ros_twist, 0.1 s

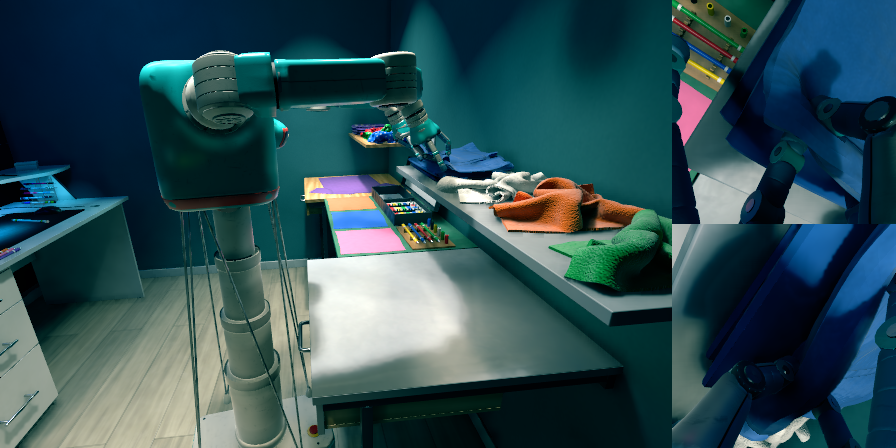R 594 -15 1123, 48 -6 -87, 83 -28 48, 3, tips 0 5 120, 84 0 118, 0 22 121, -75 0 122. L 616 173 1120, 49 -6 -87, 83 -28 49, 1, tips 0 29 123, 75 0 122, 0 14 118, -75 0 122. Base. Camera 82 -946 1298, 20 92 -33, 97 -22 -3

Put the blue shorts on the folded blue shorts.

right_twist: {linear: {x: -0.005, y: 0.003, z: -0.003}, angular: {x: 0.00, y: 0.00, z: 0.00}}
right_gripper: {position: 0.000}
right_thumb: {thumb_x: 0.000, thumb_y: 0.000, thumb_z: 0.000}
right_index: {index_x: 0.000, index_y: 0.000, index_z: 0.000}
right_middle: {middle_x: 0.000, middle_y: 0.000, middle_z: 0.000}
right_ring: {ring_x: 0.000, ring_y: 0.000, ring_z: 0.000}
left_twist: {linear: {x: -0.007, y: 0.002, z: -0.004}, angular: {x: 0.01, y: 0.03, z: 0.00}}
left_gripper: {position: 0.000}
left_thumb: {thumb_x: 0.000, thumb_y: 0.000, thumb_z: 0.000}
left_index: {index_x: 0.000, index_y: 0.000, index_z: 0.000}
left_middle: {middle_x: 0.000, middle_y: 0.000, middle_z: 0.000}
left_ring: {ring_x: 0.000, ring_y: 0.000, ring_z: 0.000}
cmd_vel: {linear: {x: 0.000, y: 0.000}, angular: {z: 0.00}}
